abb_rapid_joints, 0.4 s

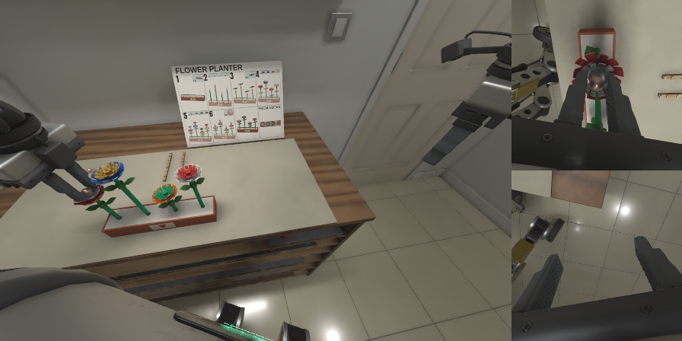R joints 117 52 -102 99 -73 96 -3, 440 -250 265, 0 0 -100, 76 -65 0, 78. L joints 89 113 -80 133 -83 97 -60, 228 425 182, 0 0 -100, 99 17 0, 22. Torso joints 436. Base. Camera 117 21 468, 65 17 -74, 26 -97 0
T_ROB_R: MoveAbsJ [116.8,52.0,-102.1,99.4,-72.7,96.4,-3.0], vmax, fine, tool0;
T_ROB_R: g_MoveTo 78.4;
T_ROB_L: MoveAbsJ [89.2,112.7,-79.7,132.5,-83.4,96.9,-60.1], vmax, fine, tool0;
T_ROB_L: g_MoveTo 21.6;
Set_torso [435.8];
Set_base [0.0,0.0,0.0];

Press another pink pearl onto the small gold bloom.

T_ROB_L: MoveAbsJ [88.8,110.0,-75.6,124.8,-83.1,101.1,-64.9], vmax, fine, tool0;
T_ROB_L: g_MoveTo 24.6;
